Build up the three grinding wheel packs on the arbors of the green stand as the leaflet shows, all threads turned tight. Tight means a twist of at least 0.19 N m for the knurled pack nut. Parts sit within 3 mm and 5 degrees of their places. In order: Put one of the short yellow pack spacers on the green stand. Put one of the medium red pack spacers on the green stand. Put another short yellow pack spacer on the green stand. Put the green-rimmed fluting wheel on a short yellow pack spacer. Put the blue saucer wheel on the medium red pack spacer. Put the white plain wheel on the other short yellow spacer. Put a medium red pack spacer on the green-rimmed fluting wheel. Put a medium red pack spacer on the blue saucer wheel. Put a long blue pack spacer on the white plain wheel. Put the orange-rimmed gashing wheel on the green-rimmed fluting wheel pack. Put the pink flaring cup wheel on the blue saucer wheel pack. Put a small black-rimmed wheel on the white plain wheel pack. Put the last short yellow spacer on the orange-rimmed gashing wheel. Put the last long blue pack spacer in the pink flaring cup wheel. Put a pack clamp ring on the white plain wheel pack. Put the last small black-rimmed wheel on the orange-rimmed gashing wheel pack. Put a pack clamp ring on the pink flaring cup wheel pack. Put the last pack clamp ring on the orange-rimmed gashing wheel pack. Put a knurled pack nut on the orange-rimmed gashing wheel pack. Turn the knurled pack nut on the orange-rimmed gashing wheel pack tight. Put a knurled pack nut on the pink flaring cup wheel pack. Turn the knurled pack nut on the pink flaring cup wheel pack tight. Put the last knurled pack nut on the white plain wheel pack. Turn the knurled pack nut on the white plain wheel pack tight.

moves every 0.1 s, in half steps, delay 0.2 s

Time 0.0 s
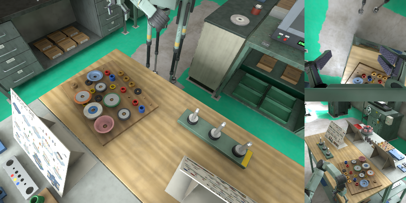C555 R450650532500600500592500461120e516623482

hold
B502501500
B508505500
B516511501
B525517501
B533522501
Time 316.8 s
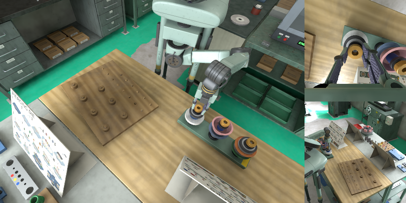C555 R566665361500600500585500448038e622638423

R500500500500500500510
hold
hold
hold
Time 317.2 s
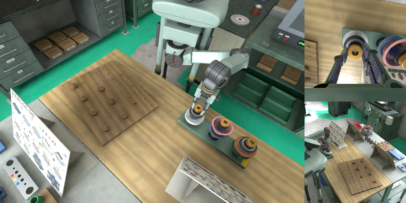C555 R566665361500600500584500445039e622638423

hold
R500500500500472500500
R500500500500428500500e495464522
R500500500500400500500e495462524
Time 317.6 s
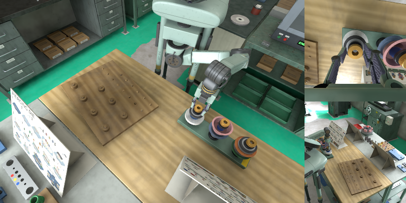C555 R566665361500600500585500447049e622637423

R500500500500392500500e496476516
R500500500500394500500e500498504
R500498498500390500500e500502500
R498500500500392500500e500500500
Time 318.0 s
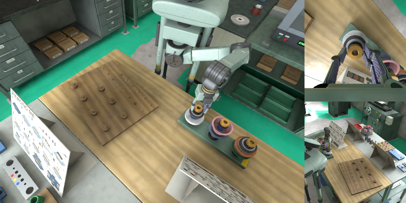C555 R566666361500600500598500517049e621632427

R498500500500392500500e500496502
R500500500500392500500e502502500
R500500500500394500500e502502500
R500500500500392500500e502502500
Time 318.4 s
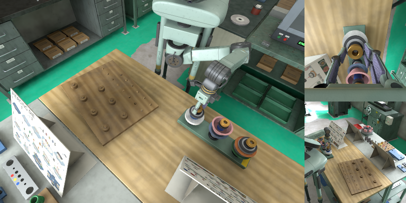C555 R566665361500600500563500578049e621631427

R500500500500392500500e500500502
R500500500500392500500e500502500
R500500500500392500500e500500502
R500500500500394500500e500500500
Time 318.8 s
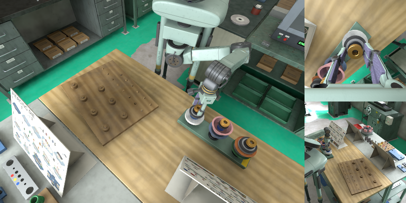C555 R566665361500600500488500599049e621631427

R500500500500394500500e500500500
R500500500500390500500e500502498
R500500500500394500500e502504498
R500500500500394500500e500500500
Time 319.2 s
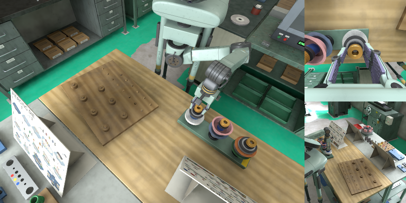C555 R566665361500600500419500559049e621631427

R500500500500390500500e500496502
R500500500500392500500e500500500
R500500500500390500500e500502498
R500500500502392500500e500500500
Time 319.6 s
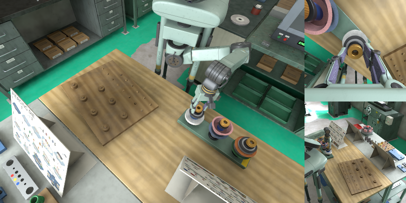C555 R566665361500600500404500473049e621631427

R500500500502394500500e500502498
R500500500500392500500e500502500
R500500500500392500479e500502500
R500500500500414500500e500496502
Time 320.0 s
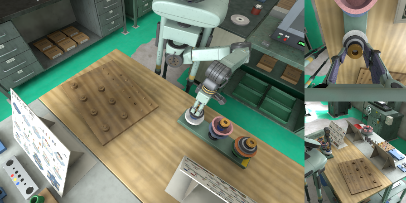C555 R566666361500600500454500411049e621632427

R500500500500448500500e500500498
Re501510492
R500500498500502500500
R500500498500536500500
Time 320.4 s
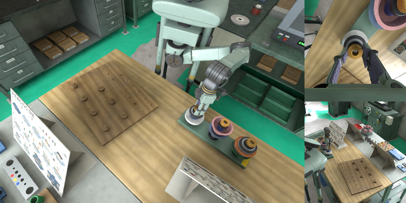C555 R566665361500600500503500400039e622631427

R500500498500578500500e503514490
R500500498500602500500e500502498
R500500498500608500500e500496502
R500500498500610500500e500504498
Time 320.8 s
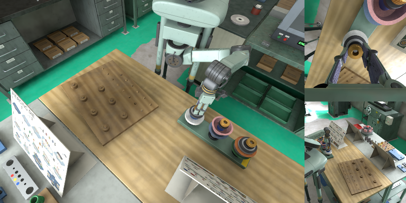C555 R566665361500600500477500403038e622635425

R498500500500610500500e500500500
R498500500500612500500e500504498
R498500500500610500500e500502498
R500500500500612500500e500500500
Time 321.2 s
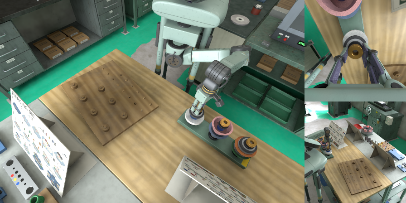C555 R566666361500600500409500458038e622635425

R500500500500612502500e500498502
R500500500500608500500e500496504
R498500500500608500500e500496502
R500500500500608502500e502504498
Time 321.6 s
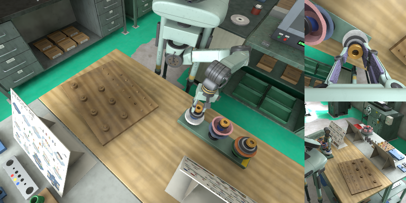C555 R566666361500600500404500529038e622635425

R500500500500610502500e500500500
R500500500500610500500e500504498
R500500500500610500500e500502498
R500500500500610500500e500500500
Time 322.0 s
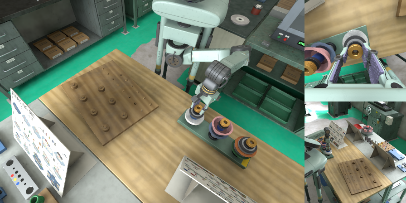C555 R566666361500600500464500593038e622635425

R500500500500610500500e500504498
R500500500500608500500e500500500
R500500500500608500500e500494504
R500500500500608500500e500498502
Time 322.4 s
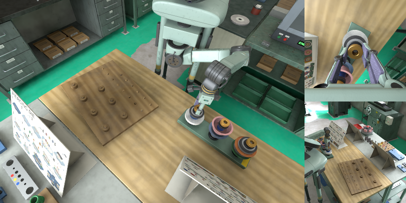C555 R566666361500600500534500594038e622635425

R500500500500610500500e500498502
R500500500500608500500e500502498
R500500500500606500500e500502498
R500500500500610500500e503516490
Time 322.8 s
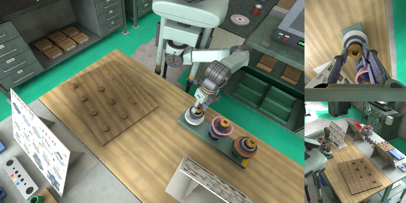C555 R566666361500600500592500539038e622635425

R500500498500610500500e504530482
R500500498500582500500e503518490
R500500498500536500500
hold
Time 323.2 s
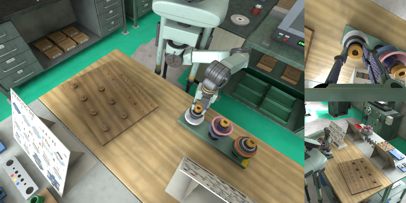C555 R566666361500600500592500460038e622638423

hold
R500500498500500500510
hold
hold
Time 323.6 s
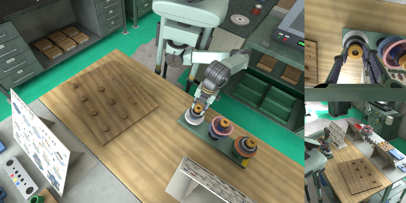C555 R566666361500600500584500446038e622638422

hold
R500500502500488500500
R500500500500450500500
R500500500500412500500e495460528
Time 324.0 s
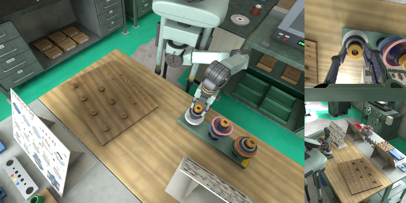C555 R566666361500600500584500446048e622639422

R500500500500394500500e495462526
R500500500500392500500e498482514
R500500500500392500500e499494506
R500500500500392500500e502502502
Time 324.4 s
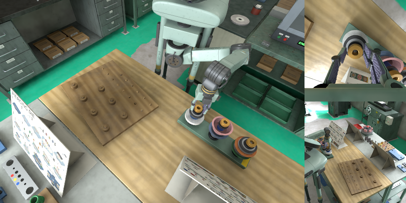C555 R566666361500600500600500498048e621632426

R500498500500390500500e502504500
R500500500500394500500e502502500
R500500500500392500500e500498502
R500500500500392500500e500500500
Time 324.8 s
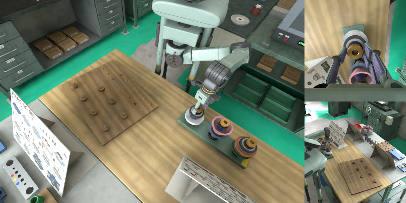C555 R566666361500600500570500571048e621632427

R500500500500392500500e500500500
R500500500500390500500e500500500
R500500500500392500500e502504498
R500500500500390500500e500500500
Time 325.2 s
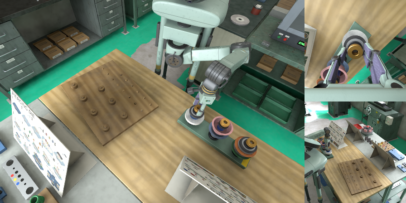C555 R566666361500600500497500600048e621631427

R500500500500390500500e500500500
R500500500500392500500e500500500
R500500500500392500500e500504498
R500500500500394500500e500500500
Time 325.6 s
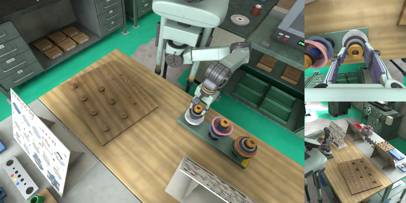C555 R566666361500600500425500567048e621632427

R500500500500390500500e500502498
R500500500500392500500e500500500
R500500500500392500500e500502498
R500500500500394500500e498498500
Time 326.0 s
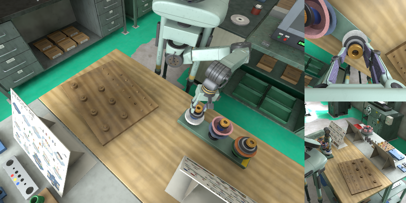C555 R566666361500600500400500492048e622632427

R498500500500394500500e500500500
R500500500500392500500e500498502
R500500500500392500500e500502498
R500500500502400500479e500498500
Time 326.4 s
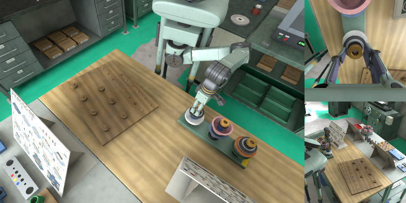C555 R566666361500600500437500422048e621632427

R500500500502430500500e500502498
R500500500500464500500
R500500500500492500500
R500500500500516500500
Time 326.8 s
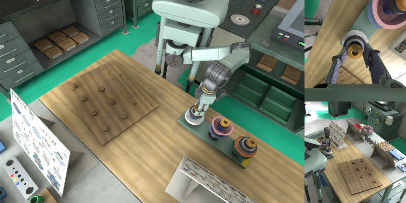C555 R566666361500600500504500400041e621632427

R500500500500558500500
R500500500500592500500e503518488
R500500500500606500500e502508496
R500500500500608502500e500498502
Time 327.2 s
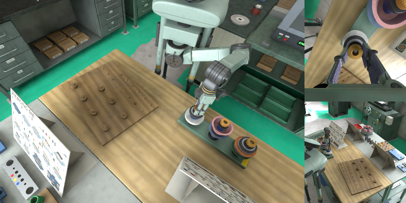C555 R566666361500600500487500401039e622634425

R500500500500608502500e502504500
R500500500498608500500e500500500
R500500500498608500500e500502500
R500500500500610502500e500504498
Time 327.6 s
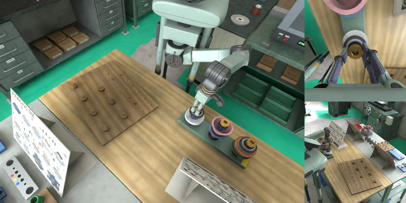C555 R566666361500600500419500441038e622635425

R500500500500608502500e500500500
R500500500500610500500e500496502
R500500500500608500500e500498502
R500500500500608502500e500498502
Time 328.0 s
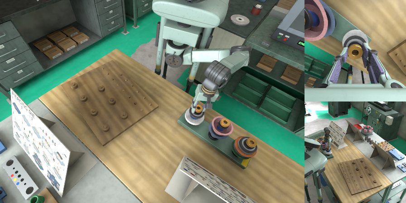C555 R566666361500600500402500519038e622635425

R500500500500610500500e500504498
R500500500500610500500e500500500
R500500500500610500500e500502498
R500500500500608500500e500502498
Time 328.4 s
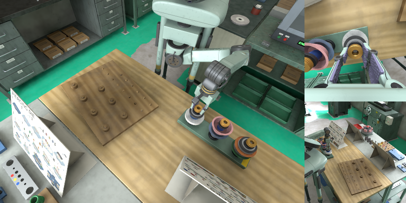C555 R566666361500600500446500584038e622635425

R500500500500608500500e500500500
R500500500500608500500e500506496
R500500500500610500500e500500500
R500500500500608500500e497490506
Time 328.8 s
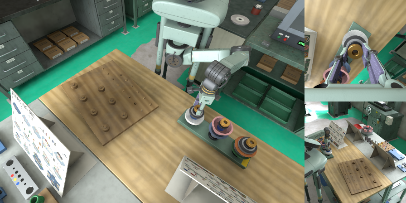C555 R566666361500600500534500594038e622636425

R500500500500608500500e500500500
R500500500500610500500e500498500
R500500500500610500500e500500500
R500500500500608500500e500502498
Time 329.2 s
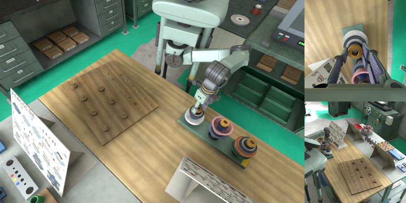C555 R566666361500600500587500549038e622635425

R500500500500608500500
R500500500500598500500e503532478
R500500500500560500500
hold
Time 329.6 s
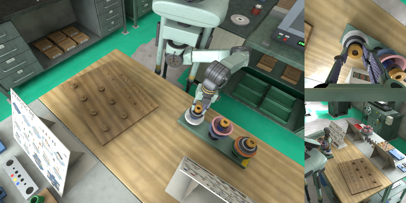C555 R566666361500600500595500469038e623637424

hold
R500500500500500500510
hold
hold
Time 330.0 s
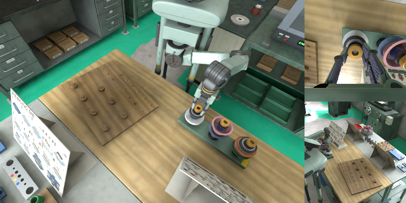C555 R566666361500600500584500446038e623640422

hold
hold
R500500500500472500500
R500500500500428500500
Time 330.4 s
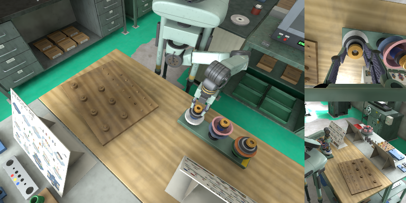C555 R566666361500600500584500446049e623640422

R500500500500400500500e493454527
R500500500500394500500e493460523
R500498500500392500500e497480512
R500498498500392500500e500498502
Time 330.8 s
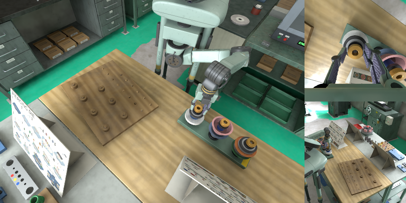C555 R566666361500600500599500488048e622634425

R500500498500392500500e500500502
R500500500500392500500e500500502
R500500502500392500500e502500502
R500500500500390500500e502502500
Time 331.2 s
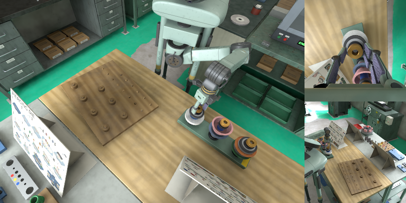C555 R566666361500600500577500563048e621632427

R500500500500390500500e502504498
R500500500500390500500e500502500
R500500500500392500500e500498502
R500500500500394500500e500500500
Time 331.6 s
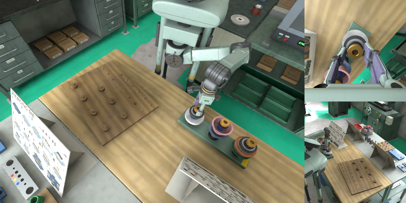C555 R566666361500600500507500600048e622632427

R500500500500392500500e500502498
R500500500500392500500e500500500
R500500500500392500500e500502498
R500500500500390500500e500500500
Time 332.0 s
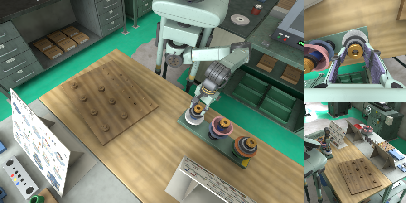C555 R566666361500600500432500573048e621632427

R500500500500392500500e500500500
R500500500500394500500e500498502
R500500500500392500500e500502498
R500500500500392500500e500500500
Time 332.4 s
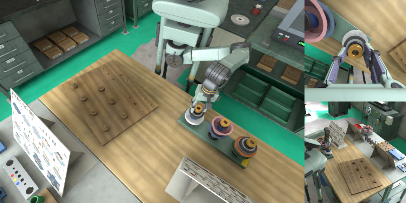C555 R566666361500600500400500491048e622632427

R500500500500392500500e500500500
R500500500500390500500e500500500
R500500500500390500500e500502498
R500500500500392500479e500498502
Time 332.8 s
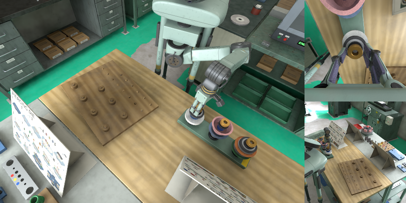C555 R566666361500600500430500428048e622632427

R500500500500414500500e498498500
R500500500502448500500
hold
R498500498500502500500
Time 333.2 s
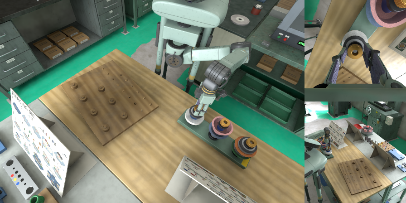C555 R566666361500600500499500400044e621631427

R498500500498534500500
R500500500498574500500
R500500498500598500500e503518488
R500500498500602500500e503512492
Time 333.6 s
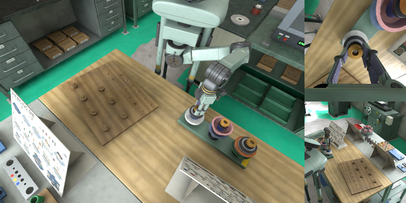C555 R566666361500600500498500400039e622632427

R498500500500602500500e500504496
R498500500500602500500e500498502
R498500500500602500500e500500500
R500500500500602500500e500496502
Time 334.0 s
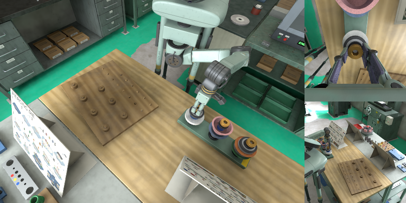C555 R566666361500600500430500428038e622635425

R500500500500602500500e500500500
R500500500500600500500e500498502
R500500500500602500500e498496502
R500500500500602500500e500500500
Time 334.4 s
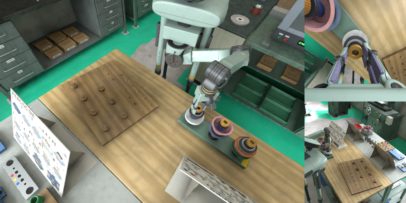C555 R566666361500600500400500506038e622635425

R500500500500602500500e500496502
R500500500500604500500e500500500
R500500500500602500500e500500500
R500500500500602500500e500506496
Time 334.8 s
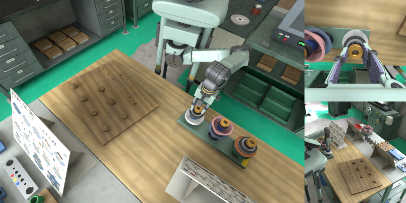C555 R566666361500600500432500574038e622635425

R500500500500600500500e500504498
R500500500500602500500e500500500
R500500500500602500500e500502498
R500500500500602500500e500496502
